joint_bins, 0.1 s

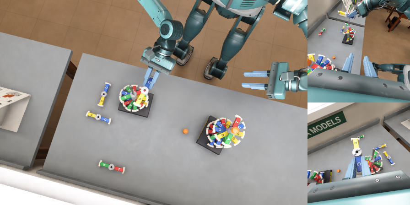R joints 105 30 -90 90 -119 73 63, 635 -110 310, 74 2 -67, 3 -100 0, 15. L joints 68 54 -31 102 -67 84 -27, 463 186 359, 21 -79 -58, -97 -25 0, 30. Torso joints 340. Base. Camera 834 18 1110, -18 -9 -98, -50 87 1

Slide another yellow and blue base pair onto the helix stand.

130 133 129 126 130 130 124 0 128 128 128 128 128 128 128 69 128 128 128 128
